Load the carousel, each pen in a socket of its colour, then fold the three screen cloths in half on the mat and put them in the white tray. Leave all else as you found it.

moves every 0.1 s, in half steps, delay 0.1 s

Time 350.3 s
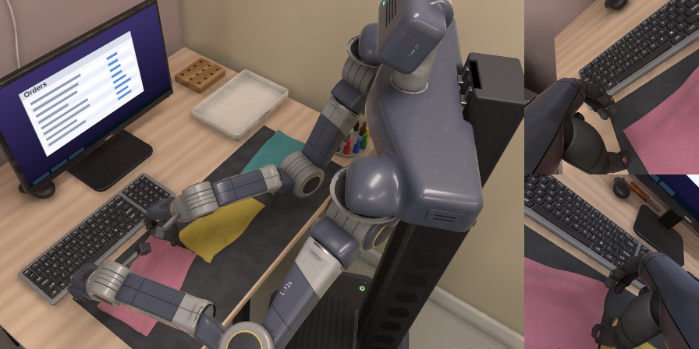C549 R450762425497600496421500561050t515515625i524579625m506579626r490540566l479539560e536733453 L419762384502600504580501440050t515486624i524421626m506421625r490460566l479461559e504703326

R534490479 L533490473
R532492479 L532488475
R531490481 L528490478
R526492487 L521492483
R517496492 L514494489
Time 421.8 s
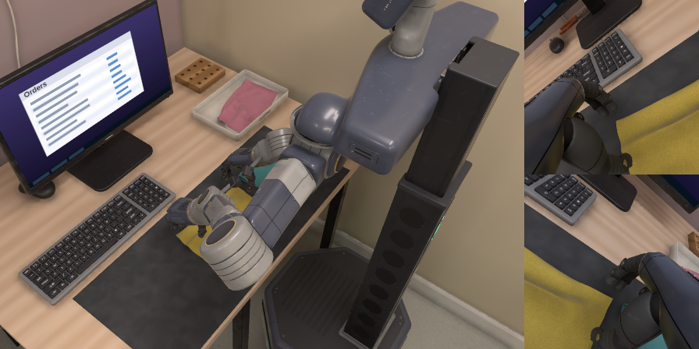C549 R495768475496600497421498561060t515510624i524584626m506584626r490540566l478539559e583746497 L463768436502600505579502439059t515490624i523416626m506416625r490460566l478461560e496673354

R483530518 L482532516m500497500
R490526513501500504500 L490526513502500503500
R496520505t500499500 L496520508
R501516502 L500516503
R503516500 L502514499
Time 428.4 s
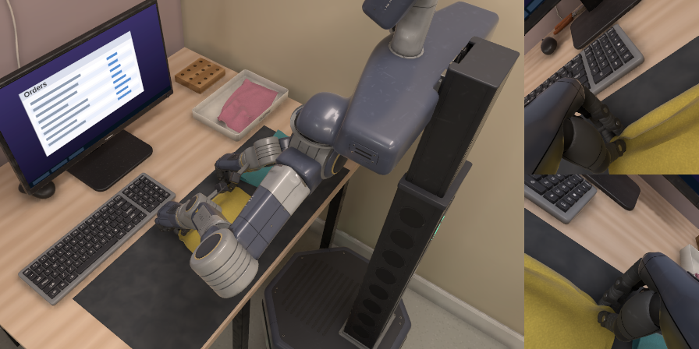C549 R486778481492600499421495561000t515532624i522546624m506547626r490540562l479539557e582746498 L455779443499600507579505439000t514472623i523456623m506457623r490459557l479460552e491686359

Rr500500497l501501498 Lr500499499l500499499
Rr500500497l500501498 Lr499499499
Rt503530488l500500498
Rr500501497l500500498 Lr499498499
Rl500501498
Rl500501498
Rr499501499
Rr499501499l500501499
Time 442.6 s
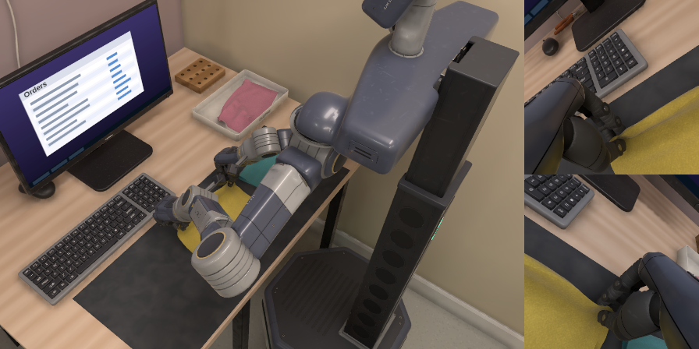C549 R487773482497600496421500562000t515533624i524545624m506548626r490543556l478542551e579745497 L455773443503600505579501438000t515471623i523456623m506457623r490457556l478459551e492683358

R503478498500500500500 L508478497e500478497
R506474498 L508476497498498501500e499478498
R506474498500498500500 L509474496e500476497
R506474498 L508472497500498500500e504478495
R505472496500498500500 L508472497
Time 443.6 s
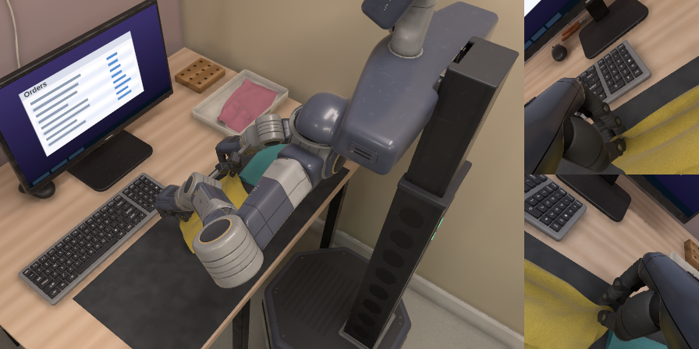C549 R489759481496600496421499561000t515533624i524545624m506548626r490543556l478542551e575744496 L458759441503600504579500439000t515471623i523456623m506457623r490457556l478459551e493669356

R513460508 L515458506
R513458508 L513458508
R513456508 L513458508
R513456508 L513458508
R514458509 L513458508e503456508
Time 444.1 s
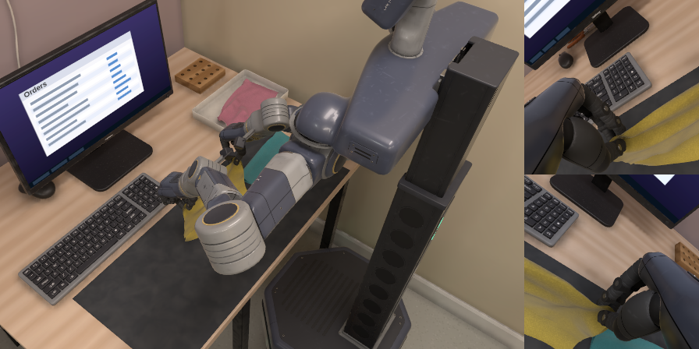C549 R491749482497600496421500561000t515533624i524545624m506548626r490543556l478542551e573743495 L461749443503600504579500439000t515471623i523456623m506457623r490457556l478459551e494661356

R517462512 L517460512e500462510
R520466520 L522466519e496474511
R525474529 L526474528e487502510
R531482537 L532482539
R534488545 L534486545
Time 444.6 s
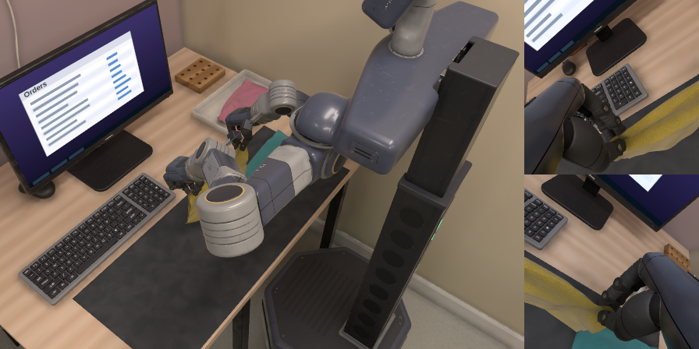C549 R496739487497600496421500561000t515533624i524545624m506548626r490543556l478542551e571742496 L465739447503600504579500439000t515471623i523456623m506457623r490457556l478459551e493654359

R536490548 L535490549
R537490549 L537490552
R537490549 L539490551
R537492552 L539492551e444520562
R537494555 L535494553e444518568
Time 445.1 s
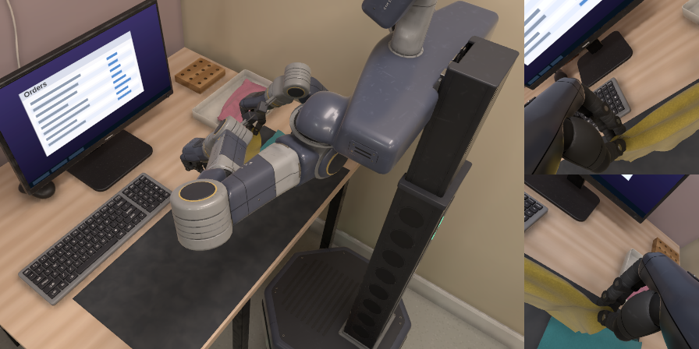C549 R506736501497600496421500561000t515533624i524545624m506548626r490543556l478542551e578744500 L476736462503600504579500439000t515471623i523456623m506457623r490457556l478459551e477663372

R535496556 L535496556e446524581
R536498558 L536498558e449524589
R536500561 L536500561e454522595
R534502562 L536500563e461522597
R534502562 L534500562e471520597
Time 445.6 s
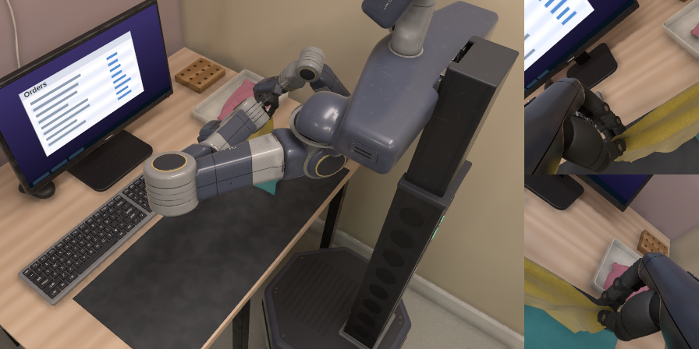C549 R515736517497600496421500561000t515533624i524545624m506548626r490543556l478542551e585746502 L485736478503600504579500439000t515471623i523456623m506457623r490457556l478459551e464669396

R534500562 L534502562e479518599
R534502562 L534502562e486518598
R536502563 L534500562e495514596
R537502562 L536502561e502512592
R534500562 L534502562
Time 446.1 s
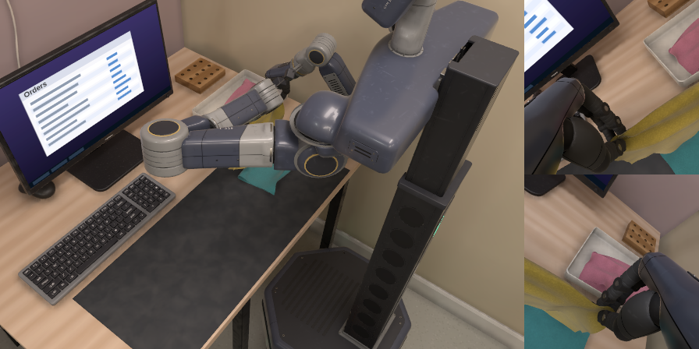C549 R524737535497600496421500561000t515533624i524545624m506548626r490543556l478542551e589747503 L494737495503600504579500439000t515471623i523456623m506457623r490457556l478459551e461673422

R533500560 L534500562
R533502560 L534500562
R534502562 L535502559e521508574
R534502562501500502500e488494507 L533502560e524502572
R534502562e478500514 L534502562e528504569
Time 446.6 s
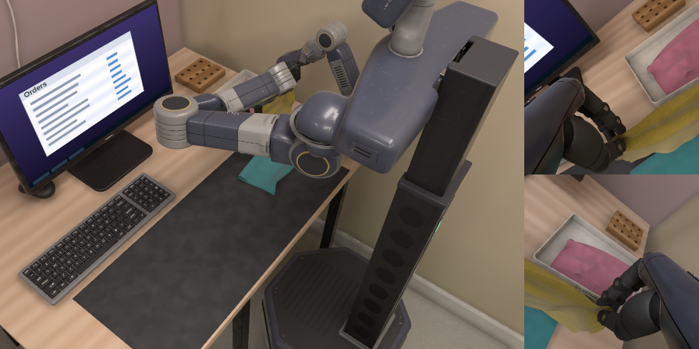C549 R532737550497600496421501561000t515533624i524545624m506548626r490543556l478542551e588746505 L502737511503600503579500439000t515471623i523456623m506457623r490457556l478459551e465676440

R533502560 L533500560e528506564
R533500560e478492524 L532500559
R532500556 L532502556
R525498543 L525500543
R518500527 L518500527
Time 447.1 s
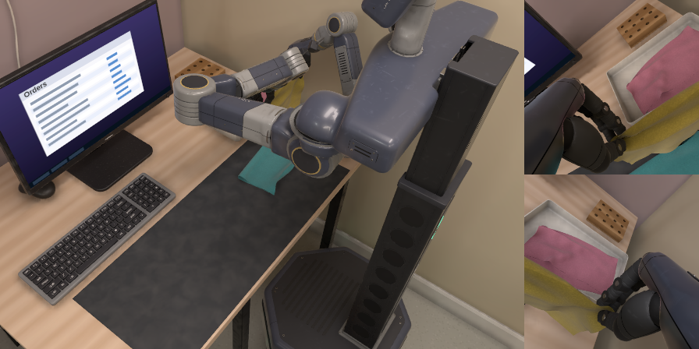C549 R541738567496600496421500561000t515533624i524545624m506548626r490543556l478542551e583745510 L511738528503600503579500439000t515471623i523456623m506457623r490457556l478459551e473677458

R507500512 L507498512
hold
R500498497 L500498497
hold
hold
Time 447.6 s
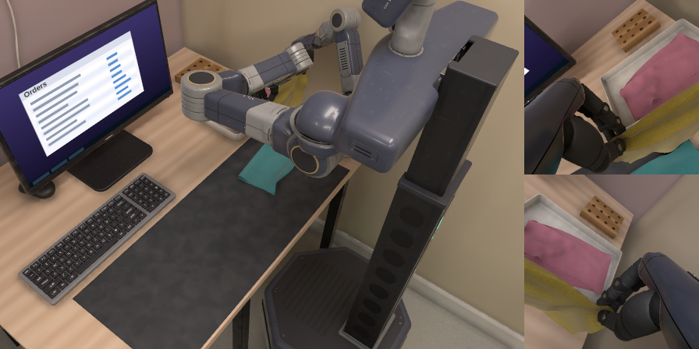C549 R544738572497600496421500561000t515533624i524545624m506548626r490543556l478542551e581744512 L513738532503600504579500439000t515471623i523456623m506457623r490457556l478459551e475678461

hold
hold
R499498496 L499500496
hold
hold
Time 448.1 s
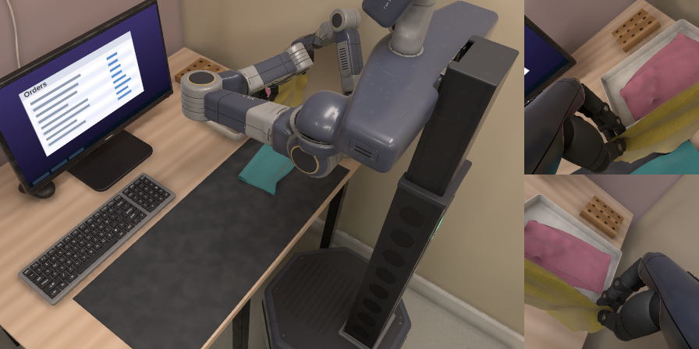C549 R543738571497600496421500561000t515533624i524545624m506548626r490543556l478542551e581744512 L513738532503600504579500439000t515471623i523456623m506457623r490457556l478459551e475678461

L500498497
hold
hold
hold
hold
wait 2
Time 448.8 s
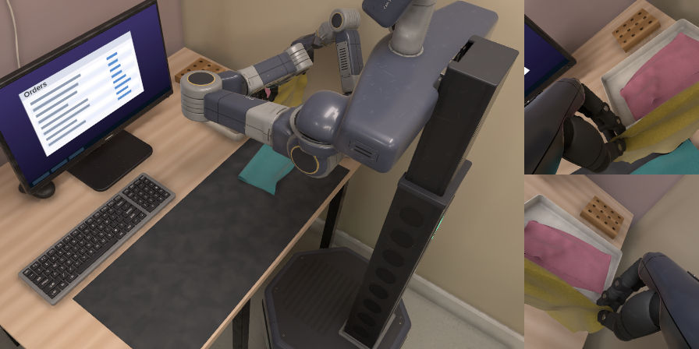C549 R543738571497600496421500561000t515533624i524545624m506548626r490543556l478542551e581745512 L513738532503600504579500439000t515471623i523456623m506457623r490457556l478459551e475678461

hold
hold
hold
hold
hold
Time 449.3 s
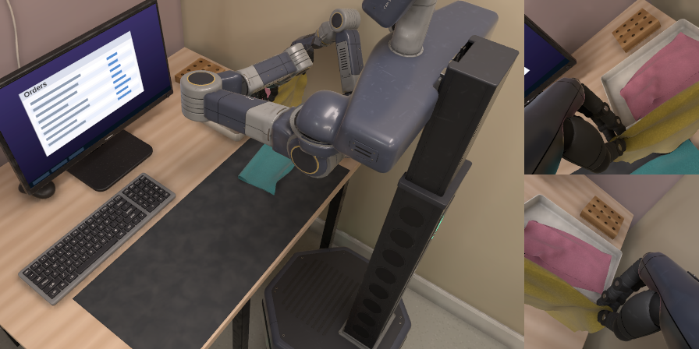C549 R543738571497600496421500561000t515533624i524545624m506548626r490543556l478542551e581745512 L513738532503600504579500439000t515471623i523456623m506457623r490457556l478459551e475678461

hold
hold
hold
hold
hold
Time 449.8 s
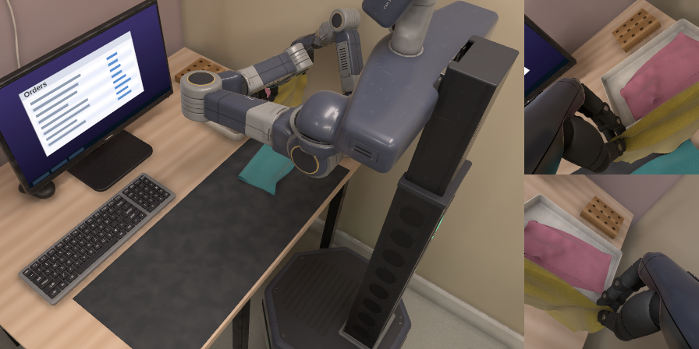C549 R543738571497600496421500561000t515533624i524545624m506548626r490543556l478542551e581745512 L513738532503600504579500439000t515471623i523456623m506457623r490457556l478459551e475678461

hold
hold
hold
hold
hold
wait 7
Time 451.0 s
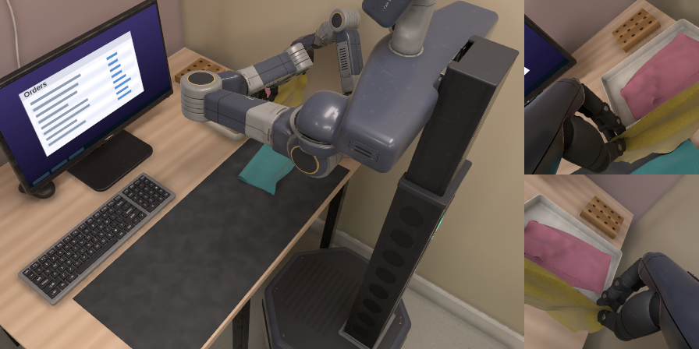C549 R543738571497600496421500561000t515533624i524545624m506548626r490543556l478542551e581745512 L513738532503600504579500439000t515471623i523456623m506457623r490457556l478459551e475678461

hold
hold
hold
hold
hold
hold
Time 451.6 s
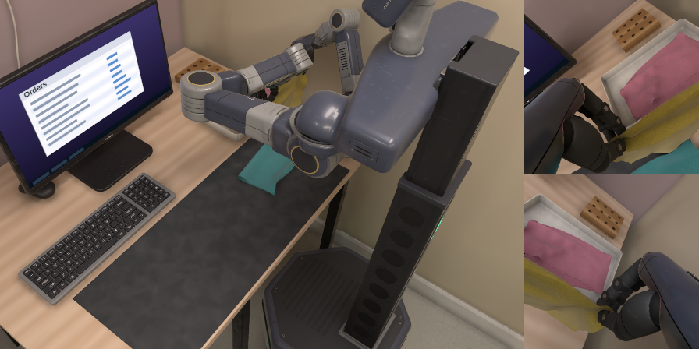C549 R543738571497600496421500561000t515533624i524545624m506548626r490543556l478542551e581745512 L513738532503600504579500439000t515471623i523456623m506457623r490457556l478459551e475678461

hold
hold
hold
hold
hold
hold
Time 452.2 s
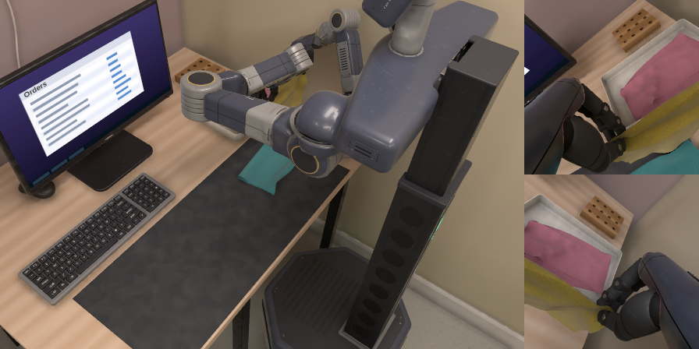C549 R543738571497600496421500561000t515533624i524545624m506548626r490543556l478542551e581745512 L513738532503600504579500439000t515471623i523456623m506457623r490457556l478459551e475678461

hold
hold
hold
hold
hold
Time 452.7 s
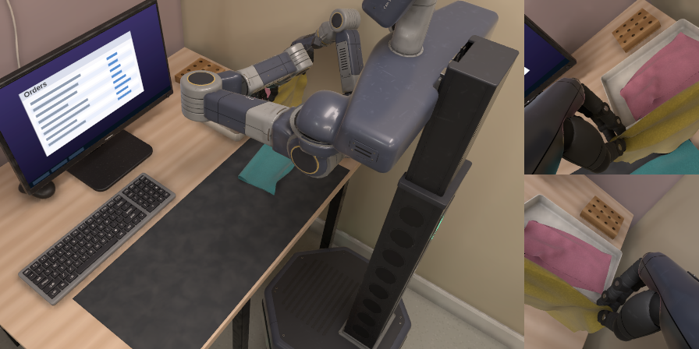C549 R543738571497600496421500561000t515533624i524545624m506548626r490543556l478542551e581745512 L513738532503600504579500439000t515471623i523456623m506457623r490457556l478459551e475678461

hold
hold
hold
hold
hold
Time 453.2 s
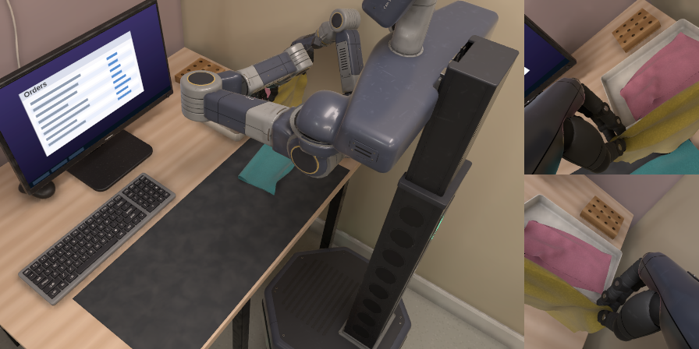C549 R543738571497600496421500561000t515533624i524545624m506548626r490543556l478542551e581745512 L513738532503600504579500439000t515471623i523456623m506457623r490457556l478459551e475678461

hold
hold
hold
hold
hold
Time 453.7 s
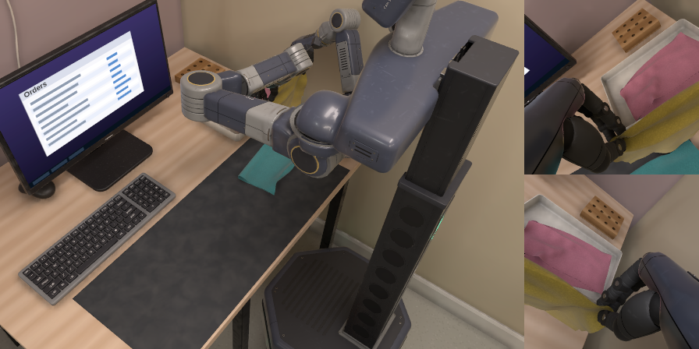C549 R543738571497600496421500561000t515533624i524545624m506548626r490543556l478542551e581745512 L513738532503600504579500439000t515471623i523456623m506457623r490457556l478459551e475678461

hold
hold
hold
hold
hold
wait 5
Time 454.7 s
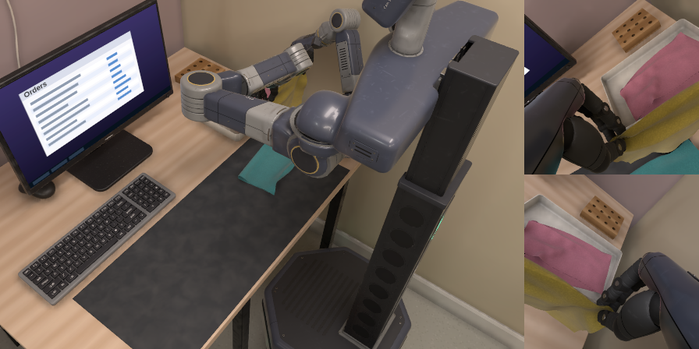C549 R543738571497600496421500561000t515533624i524545624m506548626r490543556l478542551e581745512 L513738532503600504579500439000t515471623i523456623m506457623r490457556l478459551e475678461

hold
hold
hold
hold
hold
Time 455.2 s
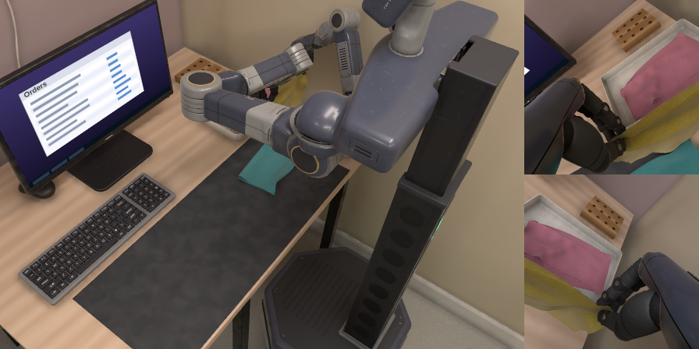C549 R543738571497600496421500561000t515533624i524545624m506548626r490543556l478542551e581745512 L513738532503600504579500439000t515471623i523456623m506457623r490457556l478459551e475678461

hold
hold
hold
hold
hold
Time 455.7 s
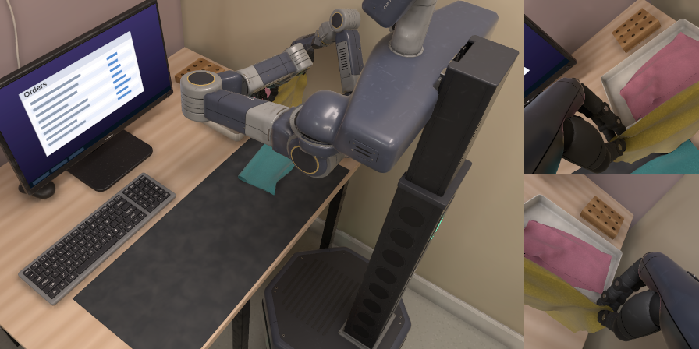C549 R543738571497600496421500561000t515533624i524545624m506548626r490543556l478542551e581745512 L513738532503600504579500439000t515471623i523456623m506457623r490457556l478459551e475678461

hold
hold
hold
hold
hold
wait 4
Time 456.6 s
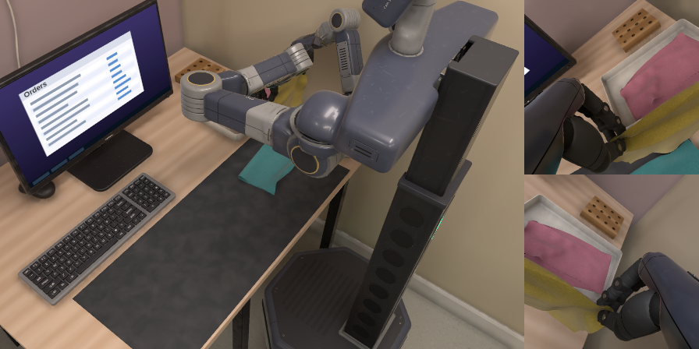C549 R543738571497600496421500561000t515533624i524545624m506548626r490543556l478542551e581745512 L513738532503600504579500439000t515471623i523456623m506457623r490457556l478459551e475678461

hold
hold
hold
hold
hold
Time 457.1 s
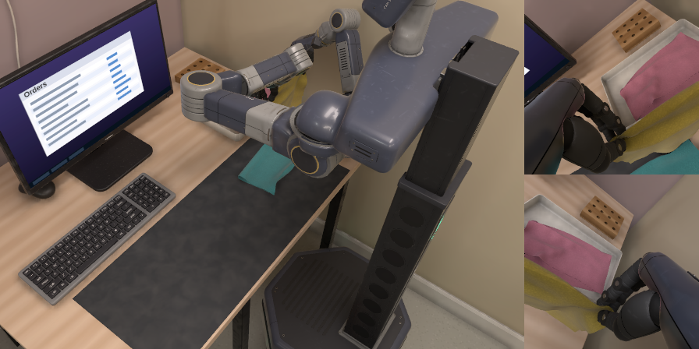C549 R543738571497600496421500561000t515533624i524545624m506548626r490543556l478542551e581745512 L513738532503600504579500439000t515471623i523456623m506457623r490457556l478459551e475678461

hold
hold
hold
hold
hold
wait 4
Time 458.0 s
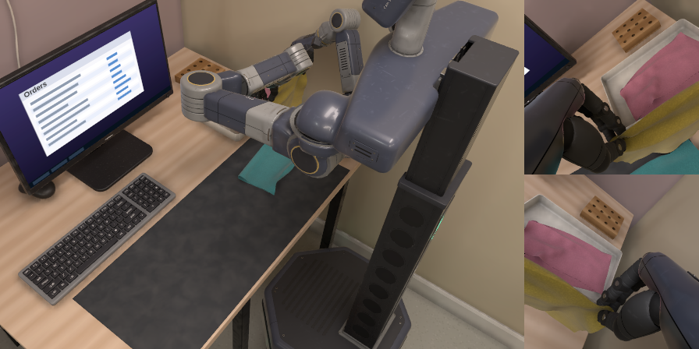C549 R543738571497600496421500561000t515533624i524545624m506548626r490543556l478542551e581745512 L513738532503600504579500439000t515471623i523456623m506457623r490457556l478459551e475678461

hold
hold
hold
hold
hold
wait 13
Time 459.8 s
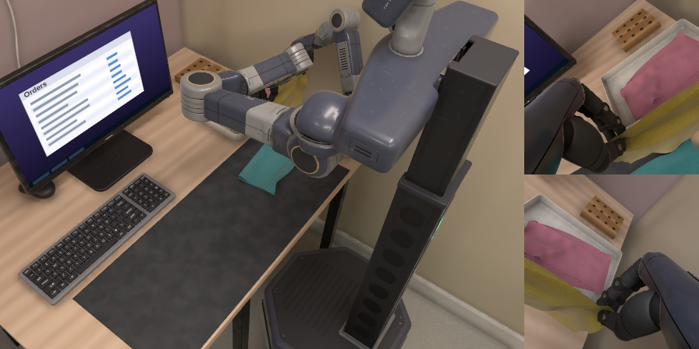C549 R543738571497600496421500561000t515533624i524545624m506548626r490543556l478542551e581745512 L513738532503600504579500439000t515471623i523456623m506457623r490457556l478459551e475678461

hold
hold
hold
hold
hold
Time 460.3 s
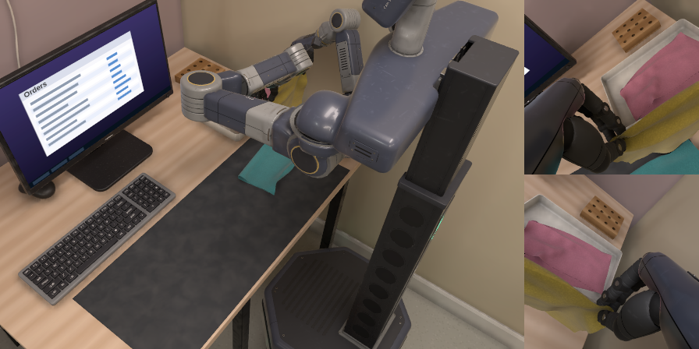C549 R543738571497600496421500561000t515533624i524545624m506548626r490543556l478542551e581745512 L513738532503600504579500439000t515471623i523456623m506457623r490457556l478459551e475678461

hold
hold
hold
hold
hold
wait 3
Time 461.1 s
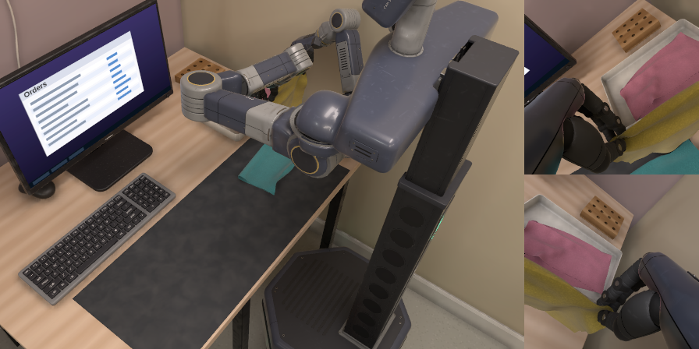C549 R543738571497600496421500561000t515533624i524545624m506548626r490543556l478542551e581745512 L513738532503600504579500439000t515471623i523456623m506457623r490457556l478459551e475678461

hold
hold
hold
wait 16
R496498501499500498500 L495498504
R490496507 L489496508499500498500
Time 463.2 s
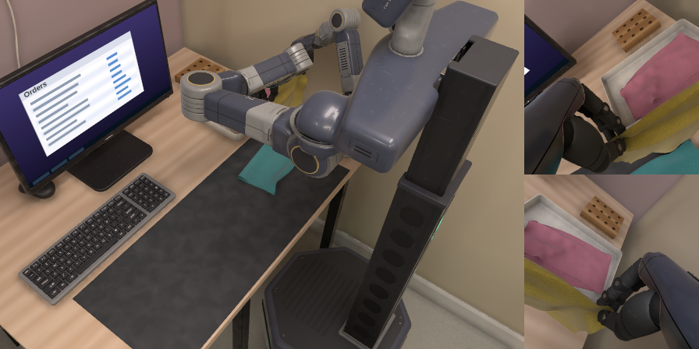C549 R543738571497600496421500561000t515533624i524545624m506548626r490543556l478542551e581745512 L513738532503600504579500439000t515471623i523456623m506457623r490457556l478459551e475678461

R482494516498500497500 L481496514498500497500
R473494523496500495500 L474494522496500495500
R468494527496500495500 L469492526496500495500
R468492527498500494500 L468492527496500495500e499494498
R469490526498500494500 L468492527496500495500e499494498
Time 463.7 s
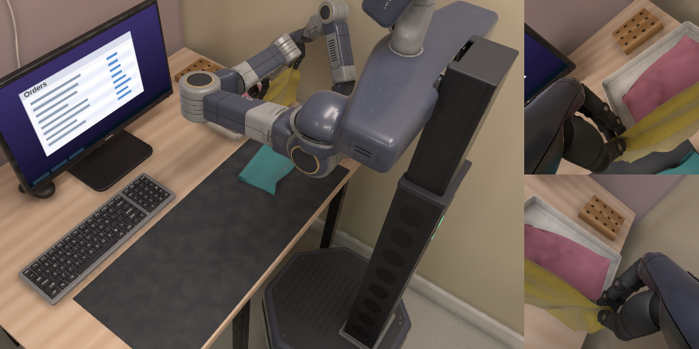C549 R536737578502600492421506561000t515533624i524545624m506548626r490543556l478542551e573740519 L505737539507600500579494439000t515471623i523456623m506457623r490457556l478459551e474677460

R469492526496500495500 L468494527498500494500e501498502
R471498525496500495500 L471500525498500494500e501502502
R474504522496500495500 L474504519495500494500
R479510516496500495500 L479510516495500494500
R483516510495500494500 L484516512495500494500
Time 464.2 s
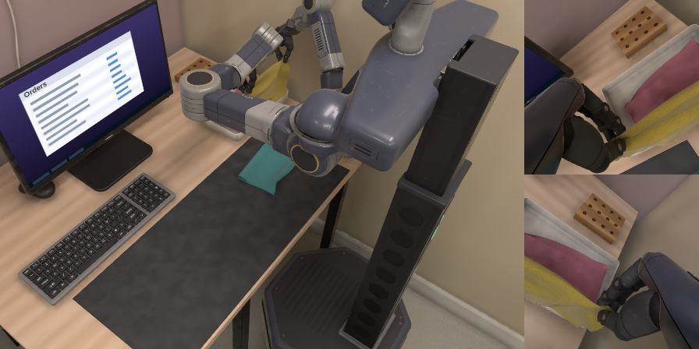C549 R529737584506599488421512560000t515533624i524545624m506547626r490543556l478542551e568735525 L498737545513599496579488440000t515471623i523456623m506457623r490457556l478459551e475677461

R484518509495500494500 L484518509495500494500
R483518510495500494500 L484520509495500494500
R484520509498500494500 L486520508496500495500
R490520507499500496500 L488518507
R492518503 L491518504
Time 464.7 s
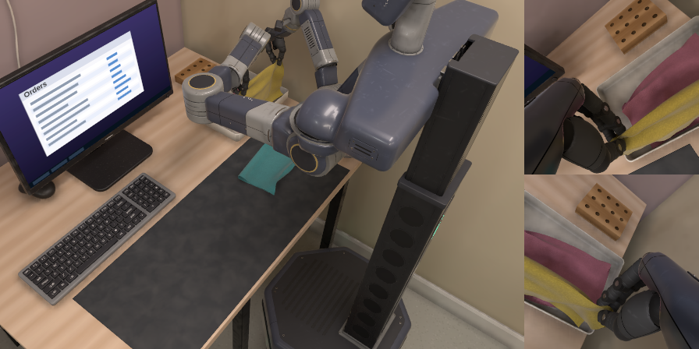C549 R525743587513598484422520559000t515533624i524545624m506547626r490543556l478542551e565733527 L494743548518598492578480440000t515471623i523456623m506457623r490457556l478459551e476681462

R492516503 L492518503500500500500
R492518503 L492518503
R492518503 L492518503
R492518503 L492518503
R492516506 L491518504e504504505
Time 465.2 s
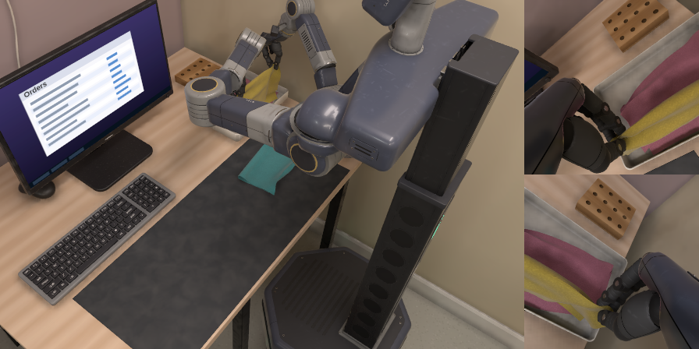C549 R522748589513598484422520559000t515533624i524545624m506547626r490543556l478542551e566734526 L492748550518598491578480440000t515471623i523456623m506457623r490457556l478459551e478684463

R492516506 L491516504
R492516506 L492514506
R492516503 L494516505
R492518503 L491518504
R489516506 L489518506
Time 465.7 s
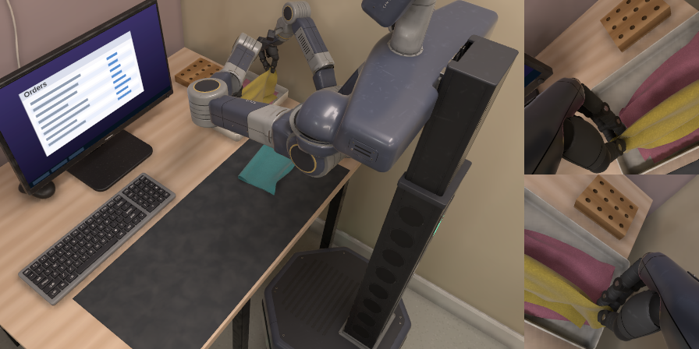C549 R520754591513598484422520559000t515533624i524545624m506547626r490543556l478542551e566735526 L489754552518598491578480440000t515471623i523456623m506457623r490457556l478459551e479686464

R488514507 L489516506
R487514510 L488514507
R487514510 L486512508
R486512508 L484512509
R484512509 L484514509
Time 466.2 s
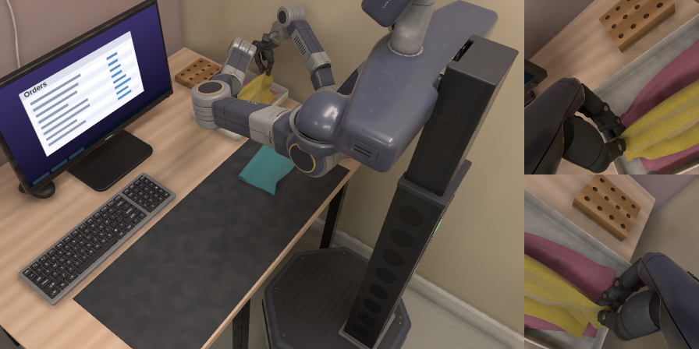C549 R516758594513598484422520559000t515533624i524545624m506547626r490543556l478542551e565734527 L486757554518598491578480440000t515471623i523456623m506457623r490457556l478459551e481688466

R486512511 L486514508
R487512510 L487512510
R486512508 L487512510
R488514507 L488514507
R489514508 L488514507
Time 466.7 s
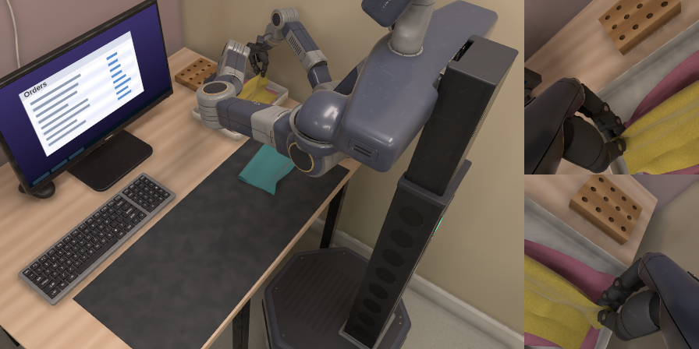C549 R512762597513598484422520559000t515533624i524545624m506547626r490543556l478542551e564732529 L481762558518598491578480440000t515471623i523456623m506457623r490457556l478459551e484691469

R490514507 L489514506
R489514506 L489516506
R489516506 L489516506
R489514506 L489514506
R491514504 L492514506
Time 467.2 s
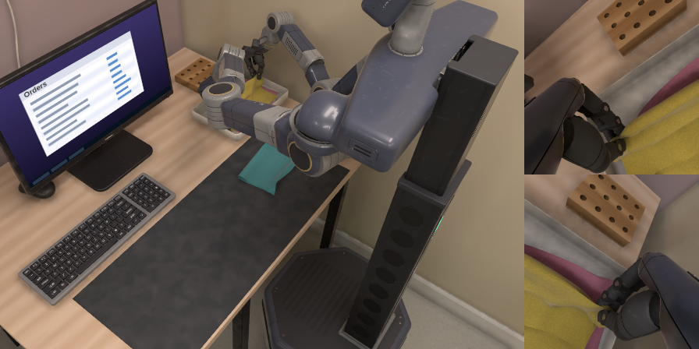C549 R509767600513598484422520559000t515533624i524545624m506547626r490543556l478542551e563731531 L478767560518598491578480440000t515471623i523456623m506457623r490457556l478459551e488693471

R490514507 L492516506
R490516507 L489516506
R491514504 L489514506
R491512504 L491512504
R492508503 L494508502
